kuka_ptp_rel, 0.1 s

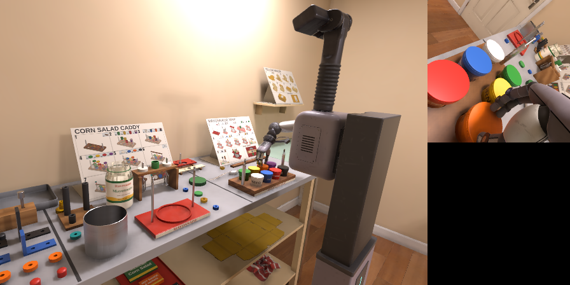R joints 98 79 67 110 -58 -60 -72, 393 -207 936, 0 -1 -100, 0 100 -1, 31, tips 12 17 104, 20 60 105, 5 61 105, -8 34 56. Torso joints 812. Base. Camera -290 834 1317, 69 -68 -23, -69 -72 6

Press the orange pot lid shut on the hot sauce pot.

PTP_REL {A1 1.15, A2 3.30, A3 0.41, A4 1.82, A5 -0.41, A6 -2.27, A7 -0.09}
GRIP(28.4)
SET_thumb({thumb_x 0.3, thumb_y 1.8, thumb_z -0.1})
